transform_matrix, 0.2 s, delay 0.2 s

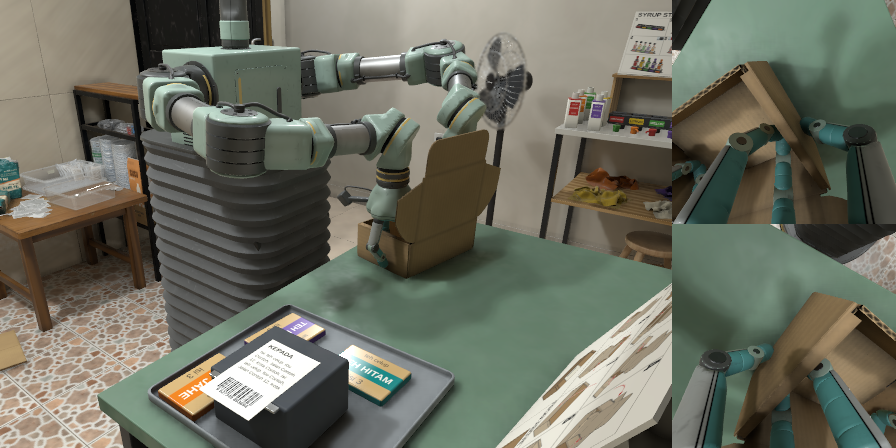R 504 -78 21, 1 4 -100, 13 99 4, 5, tips 0 -22 144, 4 -1 148, -5 -2 148. L 539 89 38, -1 -4 -100, 21 98 -4, 11, tips 0 28 144, 5 -4 146, -4 -4 146. Base. Camera 958 -859 454, -56 74 -38, 80 60 1
right matrix: -0.992 0.126 0.009 0.504 0.127 0.991 0.036 -0.078 -0.004 0.037 -0.999 0.021; gripper: 0.005; thumb: 0.000 -0.022 0.144; index: 0.004 -0.001 0.148; middle: -0.005 -0.002 0.148
left matrix: -0.978 0.207 -0.010 0.539 0.208 0.977 -0.040 0.089 0.001 -0.041 -0.999 0.038; gripper: 0.011; thumb: 0.000 0.028 0.144; index: 0.005 -0.004 0.146; middle: -0.004 -0.004 0.146
base: 0.000 0.000 0.000

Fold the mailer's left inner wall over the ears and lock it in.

right matrix: -0.992 0.126 0.006 0.504 0.127 0.991 0.032 -0.080 -0.002 0.032 -0.999 0.018; gripper: 0.026; thumb: 0.000 -0.010 0.139; index: -0.023 -0.013 0.127; middle: 0.023 -0.013 0.127
left matrix: -0.978 0.207 -0.010 0.540 0.207 0.978 -0.033 0.093 0.003 -0.034 -0.999 0.035; gripper: 0.034; thumb: 0.000 0.000 0.130; index: -0.031 0.018 0.106; middle: 0.034 0.020 0.105
